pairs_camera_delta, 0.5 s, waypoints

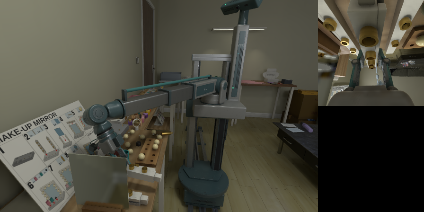R -129 235 641, 45 88 13, 28 -28 92, 31. Base. Camera 492, 1 -96 -29

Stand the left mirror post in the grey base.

position x=+73 y=-119 z=-7 rotation rx=+2.1 ry=-4.4 rz=+11.8 grip=-31 | base forward=+0 left=+0 turn_left=+0.0
